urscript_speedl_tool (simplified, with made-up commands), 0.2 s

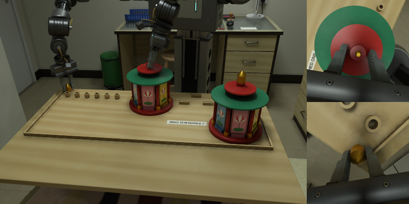R -426 567 1173, 0 100 0, -70 0 -72, 29. L -27 398 1023, -34 94 -1, -2 0 100, 40. Base. Camera 595, -2 49 87, 100 4 0

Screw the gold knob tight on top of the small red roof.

right: speedl(in_tool([-0.001, 0.001, -0.004, 0.00, 0.00, 0.00]), a=5)
right: rq_move(252)
left: speedl(in_tool([0.004, 0.000, -0.004, 0.00, 0.00, 0.00]), a=5)
left: rq_move(160)
set_base([0.000, 0.000, 0.00])
